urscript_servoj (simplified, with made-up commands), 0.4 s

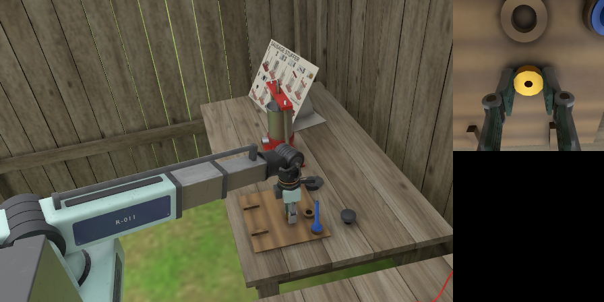R joints 67 77 111 111 0 -77 -156, 307 -614 20, 0 0 -100, -100 3 0, 29. Torso joints 656. Base. Camera -569 -367 936, 82 -7 -57, -17 -98 -13
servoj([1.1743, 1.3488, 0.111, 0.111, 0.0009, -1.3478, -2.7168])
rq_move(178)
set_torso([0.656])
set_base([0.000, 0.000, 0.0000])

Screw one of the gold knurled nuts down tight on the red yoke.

servoj([1.1470, 1.4412, 0.109, 0.109, 0.0011, -1.4403, -2.7122])
rq_move(255)
